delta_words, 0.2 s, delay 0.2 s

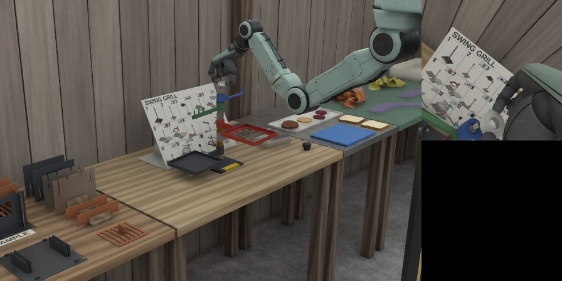R 49 551 2239, 1 100 0, -72 0 69, 19, tips 22 30 129, 23 81 130, 8 54 76, -13 52 68. Base. Camera 887, 0 33 94, 100 0 0

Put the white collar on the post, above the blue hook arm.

R left 8 down 15 near 9 tipaway 0 close 15t500505498i501493497m500499500r500500500 B500500500
